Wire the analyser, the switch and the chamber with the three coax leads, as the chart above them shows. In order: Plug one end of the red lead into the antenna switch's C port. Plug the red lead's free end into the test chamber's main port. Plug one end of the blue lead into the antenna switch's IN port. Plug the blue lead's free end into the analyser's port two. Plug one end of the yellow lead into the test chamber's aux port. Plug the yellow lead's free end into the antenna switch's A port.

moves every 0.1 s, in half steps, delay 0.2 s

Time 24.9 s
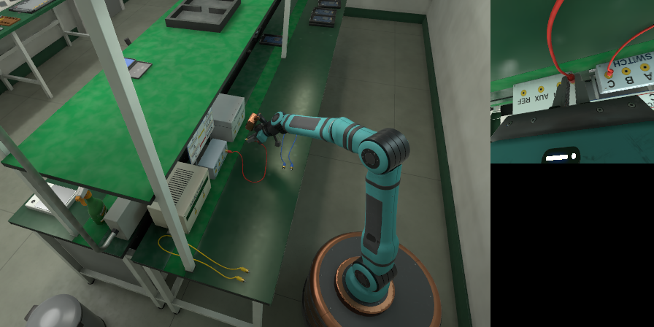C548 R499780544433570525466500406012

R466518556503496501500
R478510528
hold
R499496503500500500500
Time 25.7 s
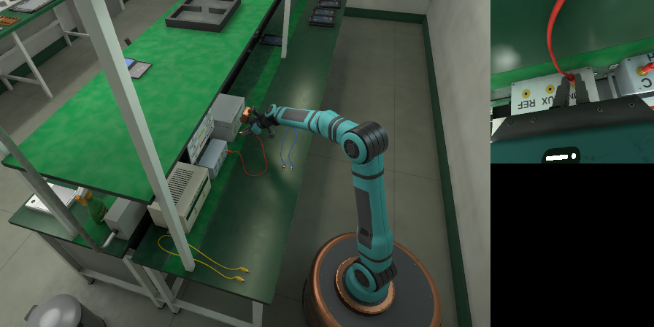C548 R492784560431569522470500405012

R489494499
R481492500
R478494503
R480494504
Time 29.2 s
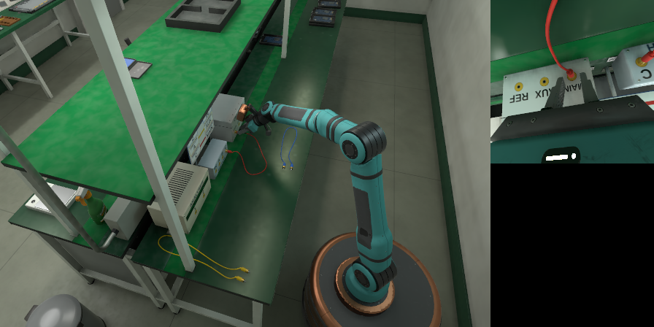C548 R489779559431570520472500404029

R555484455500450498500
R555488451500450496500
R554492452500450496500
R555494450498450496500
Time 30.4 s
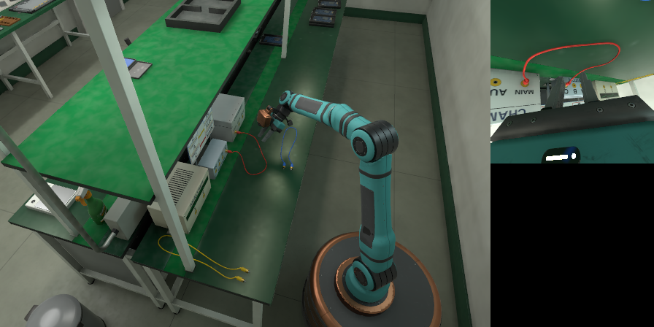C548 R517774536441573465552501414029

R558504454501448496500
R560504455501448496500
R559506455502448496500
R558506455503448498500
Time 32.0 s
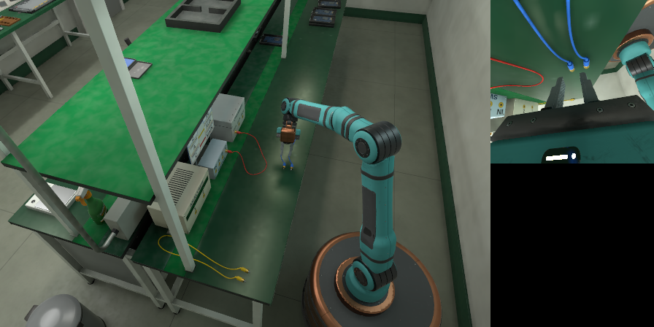C548 R545781514488576437598500481029

R492550461484502503500
R495546473489502504500
R499534484
R501518494
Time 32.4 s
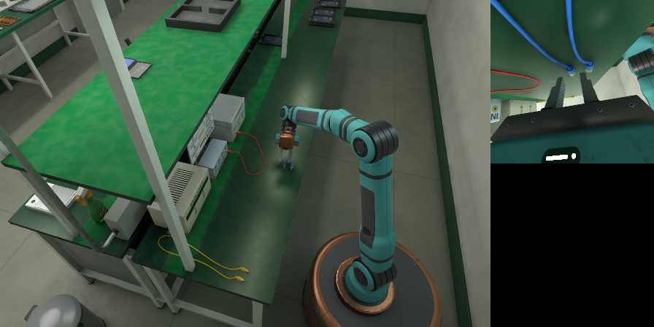C548 R544788508487571431598499480029

hold
hold
R502498498500500500470
hold
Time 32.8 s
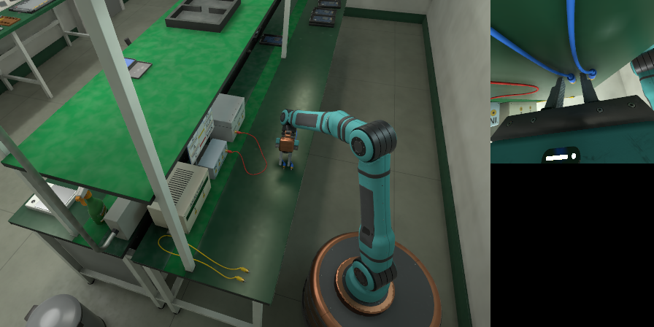C548 R543792507485570430598500480029

hold
hold
hold
hold
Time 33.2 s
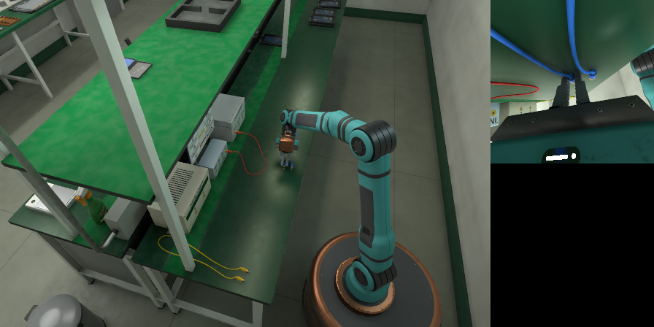C548 R543792507485570430598500480012

R495476497500504500500
R486456493500510500500
R471444488500520500500
R457446481500532500500
R447456478500540500500
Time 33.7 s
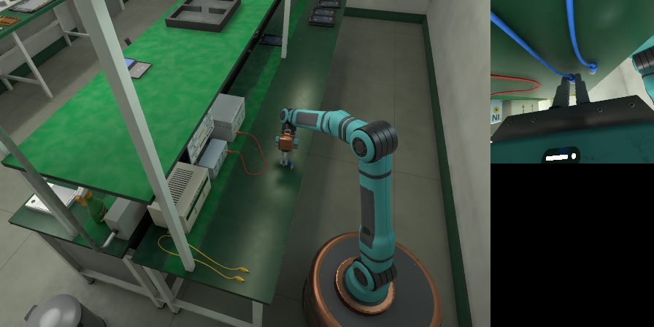C548 R542788507483570430597500477012

R440464476500546500500
R438470476501548502500
R436476476501548502500
R436480478501548502500
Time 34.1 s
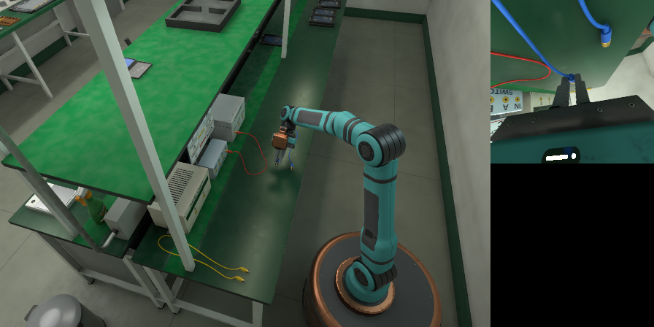C548 R533781503469570436590499455012

R437486479499548503500
R435488479500548503500
R435490479501548502500
R435490479501548501500
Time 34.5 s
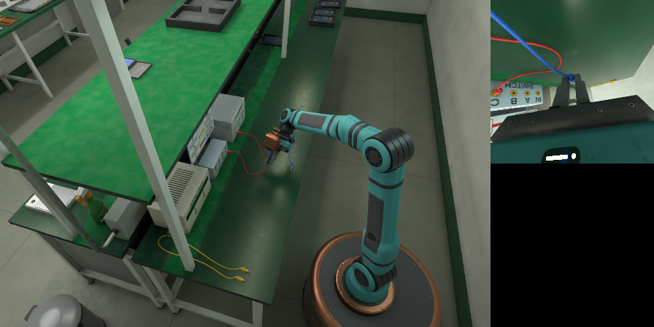C548 R522779500452569447574499433012

R435492480501548501500
R436496481500548500500
R437498482500548500500
R438498483502548501500
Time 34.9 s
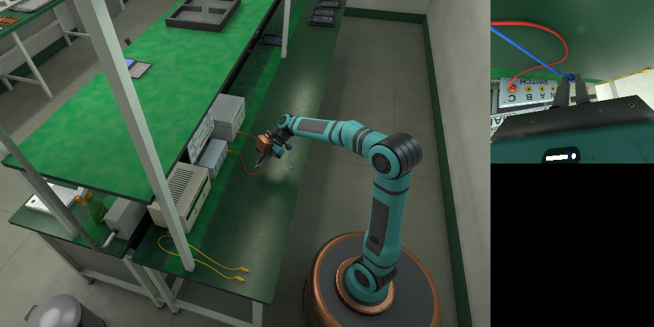C548 R510778496439569462553500415012

R437498483502548501500
R437500485502548501500
R437504486502548501500
R437504487501548502500
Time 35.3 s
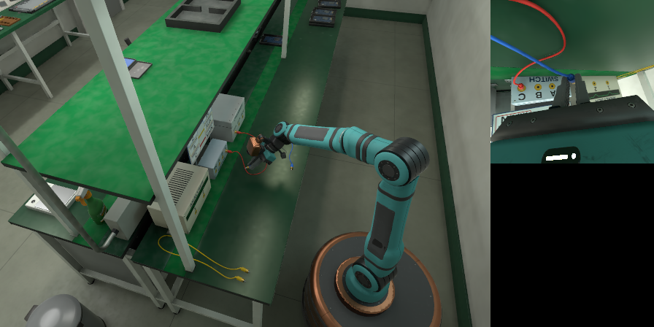C548 R499778494431570480527499404012

R439504487502548502500
R439508490500548500500
R438508492500546500500
R436512494502544500500
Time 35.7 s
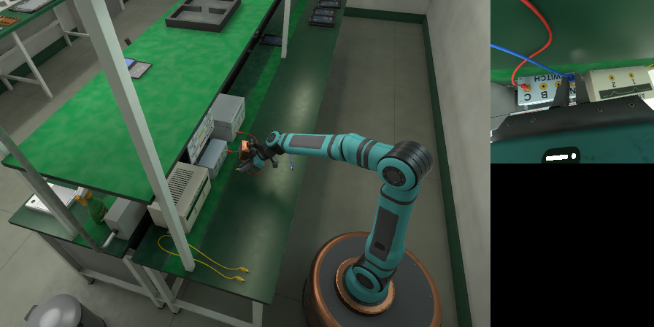C548 R488779492428569500500499400012

R433512495502540502500
R437516499502528502500
R445516503500518502500
R466510503
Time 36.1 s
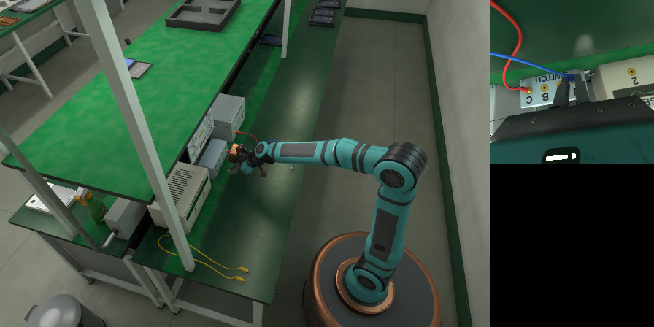C548 R477782491431570518475500403012

R484504501
R497498499500500500500
hold
hold
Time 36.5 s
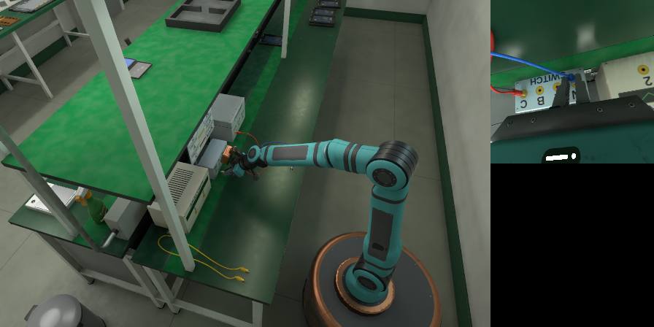C548 R471784491431569522470500405012

R501498497
hold
hold
R501498497
hold
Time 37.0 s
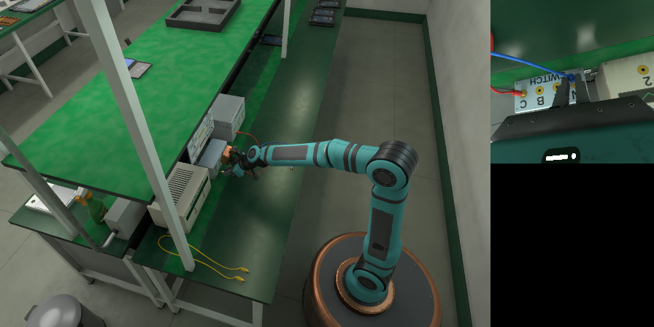C548 R471784491431569521470500405012

hold
R494498502
R485496505
R478496505
R478496505
R480496504
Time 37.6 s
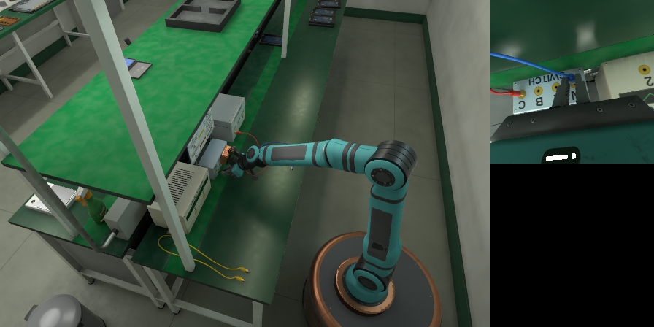C548 R469784492431570521470500405012

R483498505
R483498505
R483498505501500502500
R480500504501500504500
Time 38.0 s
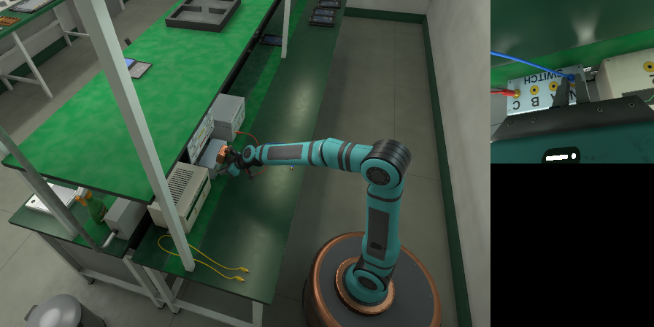C548 R466784493431570522470500405012

R477500505
R479500507
hold
R496498501
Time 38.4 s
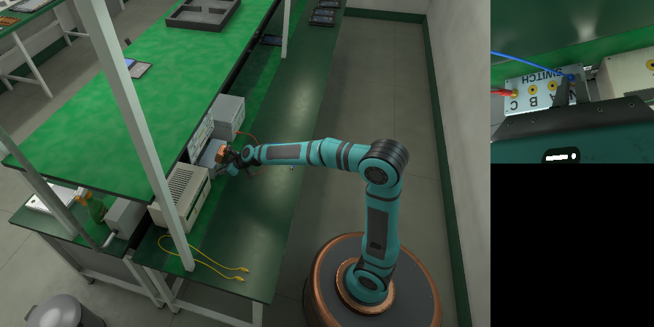C548 R464784494431569522470499405012

R504496499502500499500
R506496498
hold
hold
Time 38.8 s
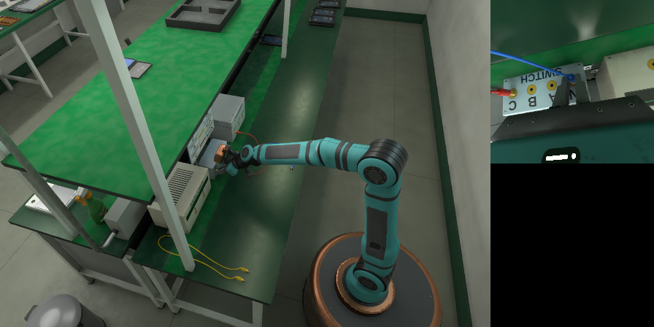C548 R464784494431569522470500405012

hold
R501496497500500500518
hold
hold
hold
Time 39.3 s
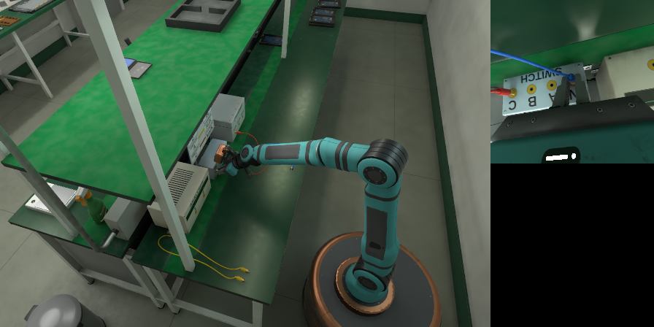C548 R464784494431569522470500405016

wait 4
R502496499
hold
hold
R515480495
R533464492500498500500
R556450493500490500500
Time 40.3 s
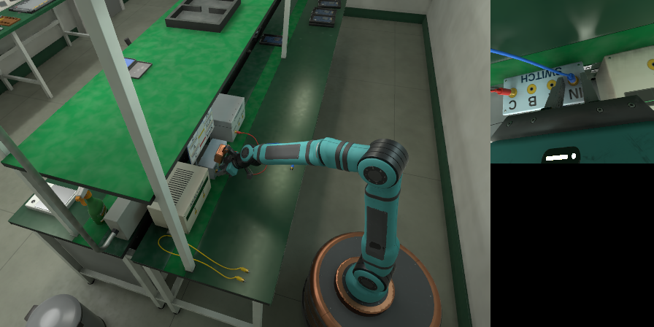C548 R464784494431569522470500405030

R572452496499478498500
R578464504499466498500
R578476506499458496500
R578484511499454496500
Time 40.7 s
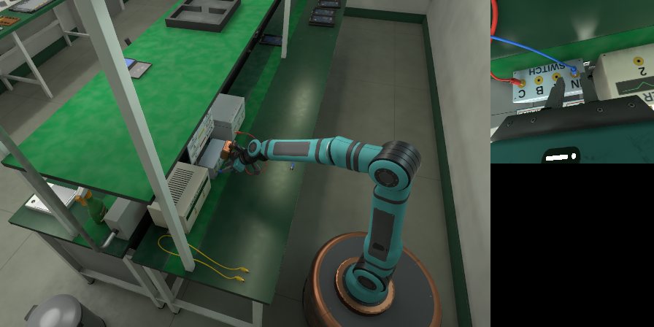C548 R473777493430570517477500403030

R578488511499454496500
R579492512500452496500
R578494514500452496500
R577496515500452496500
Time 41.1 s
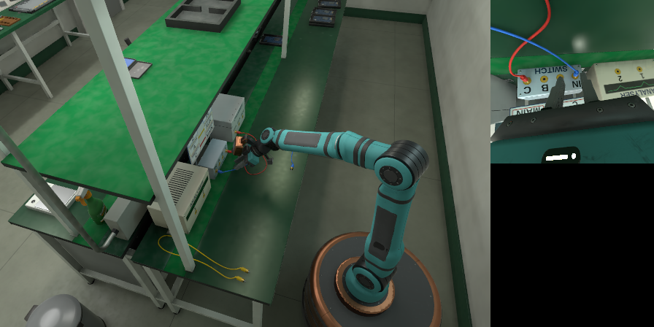C548 R488774495430571496507500400030

R579498515501454496500
R579500515501454496500
R581500516501452496500
R581502518501452496500
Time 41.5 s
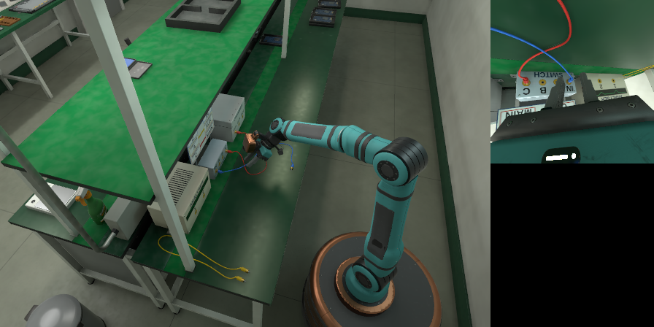C548 R500774498435573477533501406030

R582502518500452496500
R581502518502454496500
R581502517502452497500
R580506518502452497500
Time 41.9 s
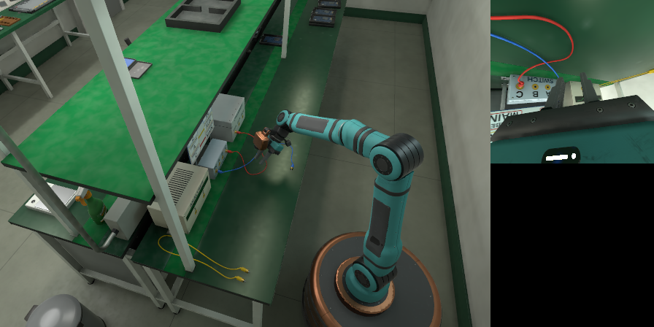C548 R512774500443574463555501417030

R582504520502452494500
R583506520503452494500
R583506522503454494500
R582508519503454497500
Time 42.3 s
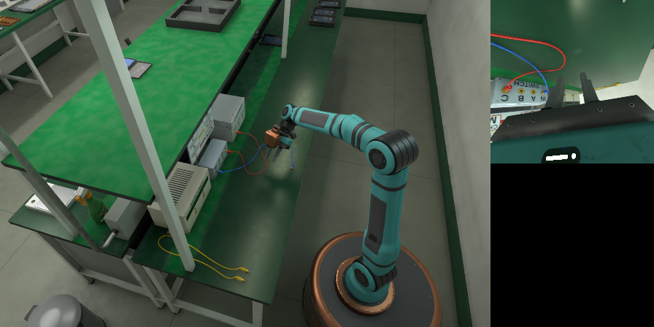C548 R526775504457575450576501435030

R583510521503452498500
R583512522503452498500
R582514523503454496500
R579520523503462497500
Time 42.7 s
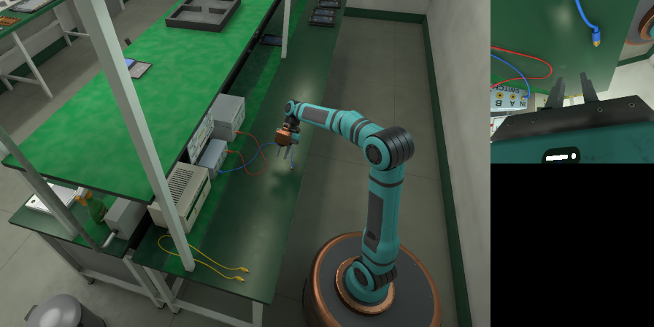C548 R539777507472577442591501458030

R569524521503470497500
R546522514501482498500
hold
R508502500
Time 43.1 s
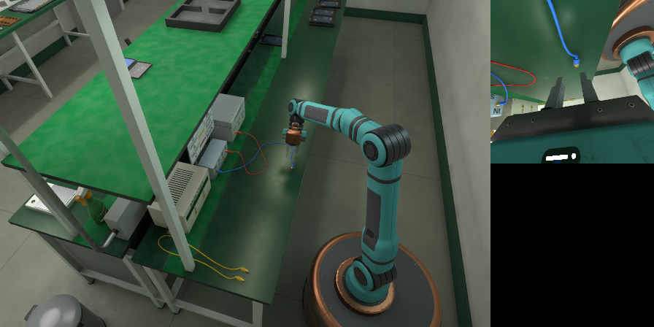C548 R552781511486578439598500478030

hold
hold
R501510484494508501500
R498522470489516504500
R498536462483522506500
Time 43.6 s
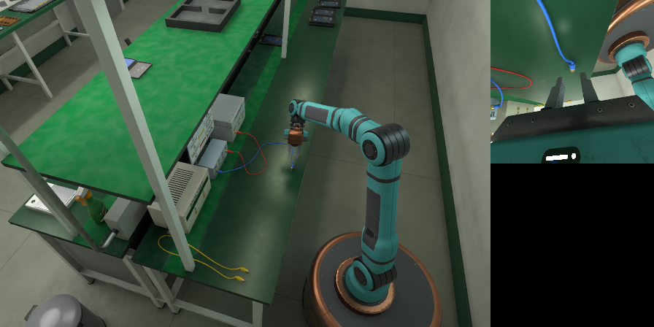C548 R554782511488578438598500480030

R498542466481522507500
R500542477485516504500
R500536487
R502522493
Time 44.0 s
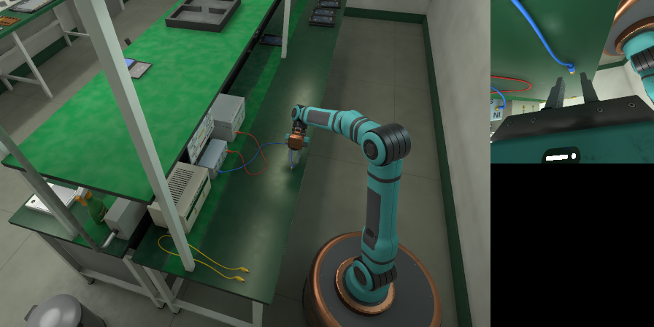C548 R553787506479572434595500470030

hold
hold
R502498499500500500470
hold
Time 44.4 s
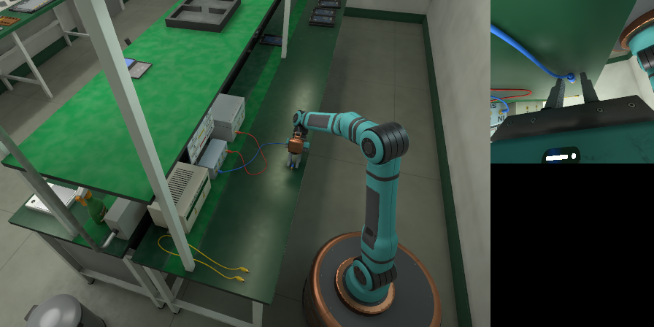C548 R553792505476569432594500467030

hold
hold
hold
hold
R493478492501504502500
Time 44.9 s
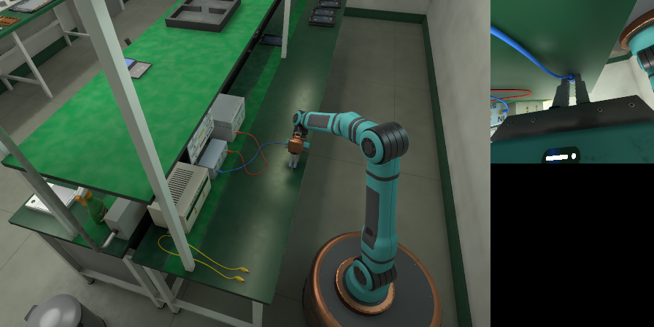C548 R553792505476569432594500467012

R481458483501508502500
R459442468502518499500
R438442455500528500500
R421452443500538500500
R414462440501546502500
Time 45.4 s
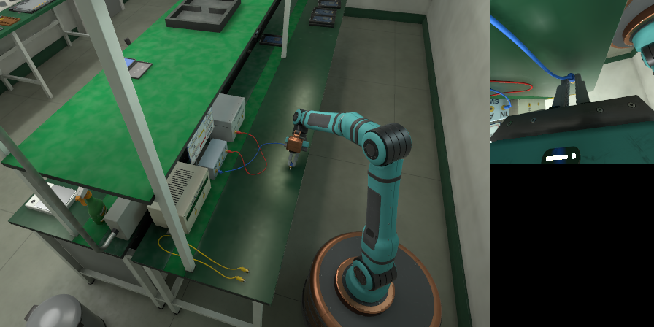C548 R550787503473569433593500463012

R412470440501550502500
R410476440501550502500
R410482439500550503500
R409486440498550501500
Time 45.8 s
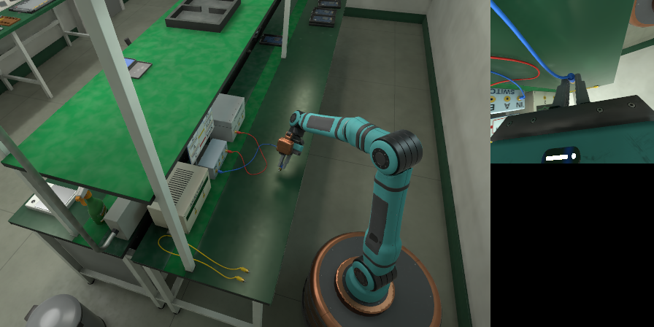C548 R536780493458570442581500442012

R409488440499550501500
R409488442501550501500
R410492443502550501500
R410492444502550501500
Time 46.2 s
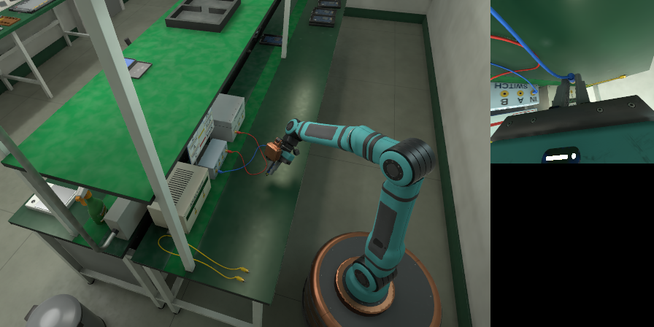C548 R518778482442570457559499419012

R409496446501550503500
R410498446501550503500
R409498447501550503500
R412500447500550500500
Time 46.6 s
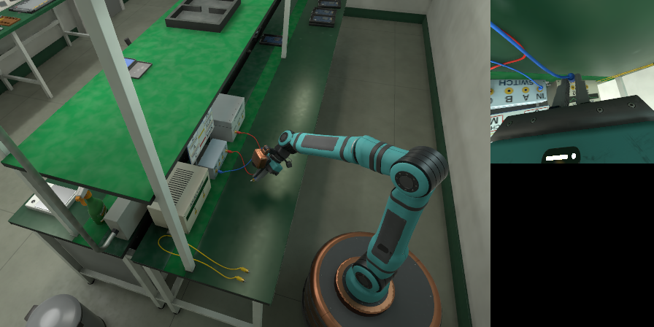C548 R505777474434570474537500407012

R409502450500548502500
R409504451500548502500
R408508454502550500500
R409510454502548500500
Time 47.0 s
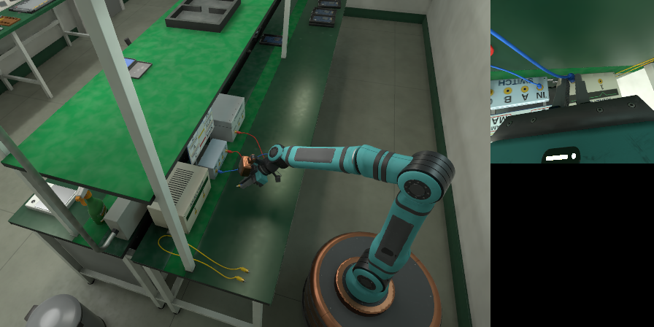C548 R487778465428570496505499400012

R412510461502542502500
R417512466500534502500
R424512476500524502500
R432514484500514502500
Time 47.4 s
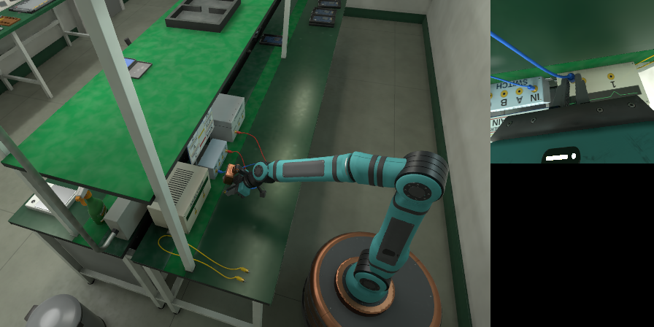C548 R472780458430570515479500402012

R452512491501508502500
hold
hold
hold
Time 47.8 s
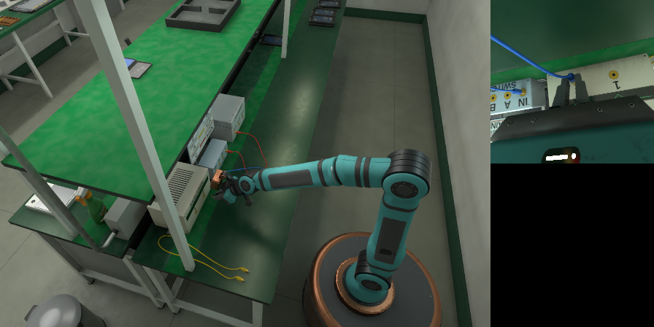C548 R462783456432570521470500405012

R502498499
hold
hold
hold
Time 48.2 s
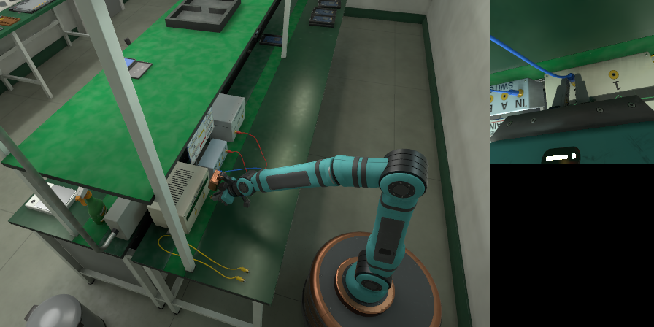C548 R460783455431569522470500405012

hold
R503496501
hold
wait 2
R499498498
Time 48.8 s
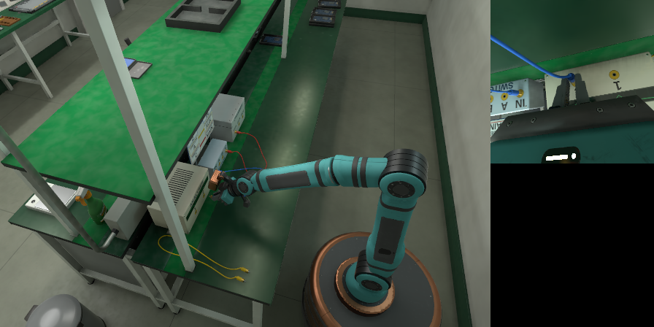C548 R460783456431569522470500405012

R491500499
R481502500
R476500503
R477498505
R478496505
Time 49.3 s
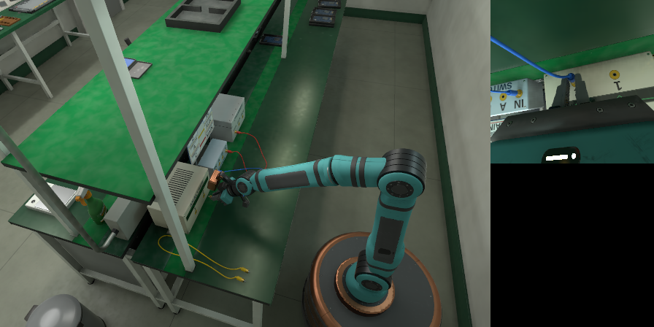C548 R459783456432570522470500405012

R482498504501500502500
R482498504
R483498505
R481500506501500504500
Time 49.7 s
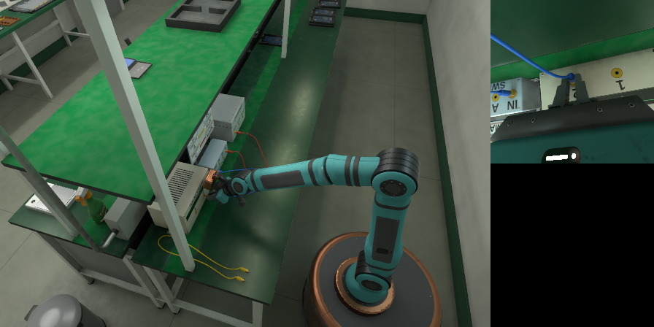C548 R455784457431569522470500405012

R479500507
R481500506
R489500504
R498498501501500502500
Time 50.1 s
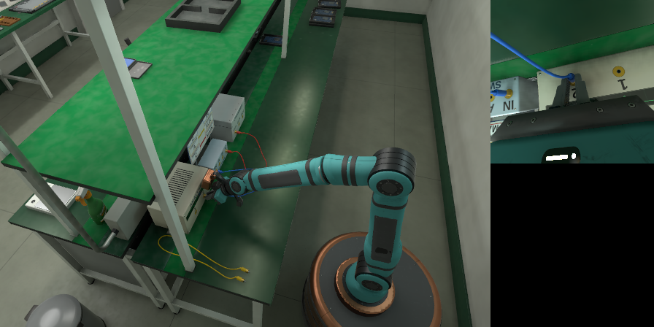C548 R452784458431569522470500405012

R506496498500500500500
hold
R508496498
R506496498
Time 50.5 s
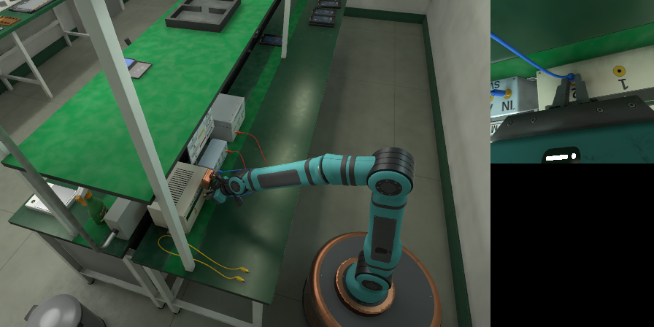C548 R452784458431569522470500405012

hold
R506496498
hold
R506496498500500500518
R504496499
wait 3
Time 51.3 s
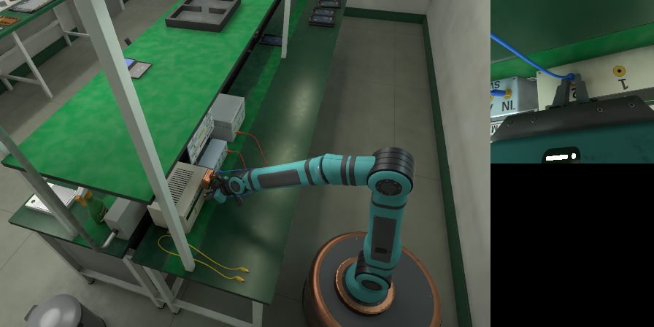C548 R452784458431569522470500405012

hold
hold
hold
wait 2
R515480493
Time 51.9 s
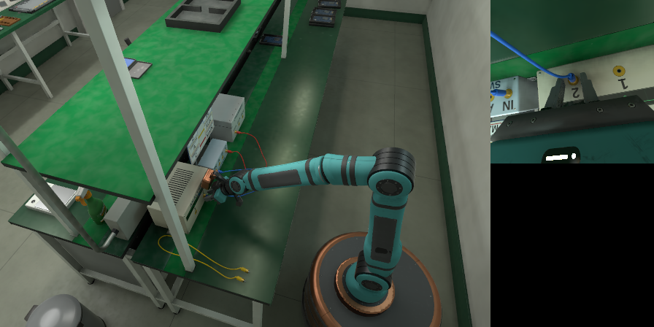C548 R452784458431569522470500405030

R528462489500498500500
R540448479499486498500
R543446472499474498500
R537460462499462498500
R530470453500456498500
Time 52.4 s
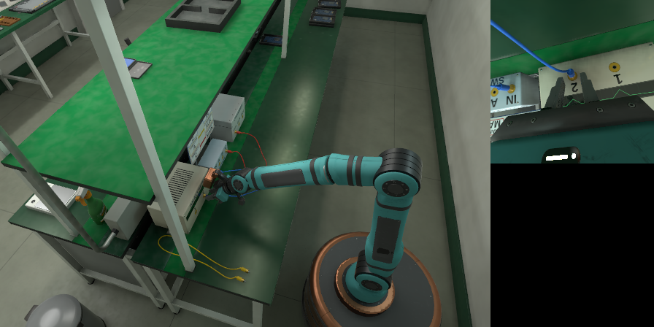C548 R456779456431569520472500404030

R522482447500452498500
R521488445500452498500
R521492445500450498500
R521494444500450498500
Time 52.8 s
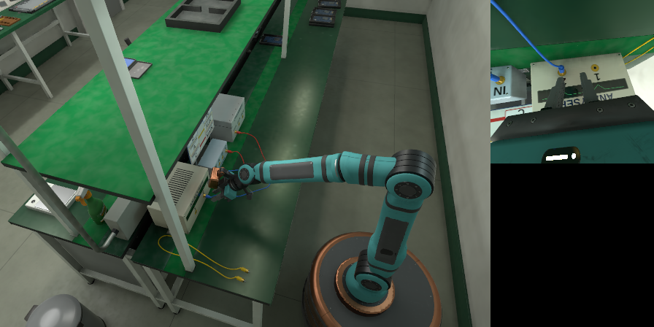C548 R461774449429570504495500400030

R521496446500450498500
R521498447500452498500
R521498447500452498500
R521500446501450496500
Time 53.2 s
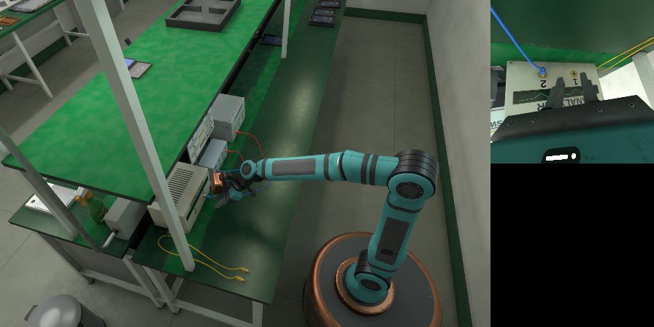C548 R465773439432571481527500404030

R521500446501450496500
R523500447502450496500
R524498447499452497500
R523498448499452497500
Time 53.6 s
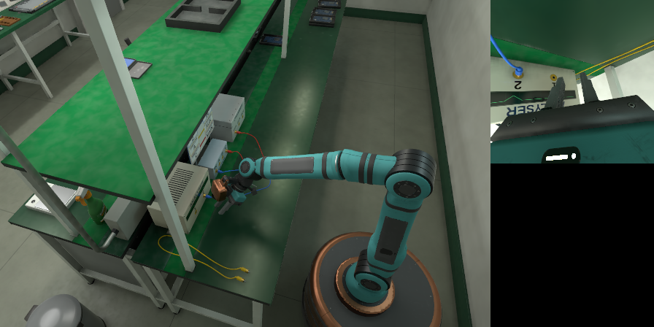C548 R468773431440573466550501413030

R524500447500452497500
R524500449501450499500
R524502450501450499500
R523500450502450499500
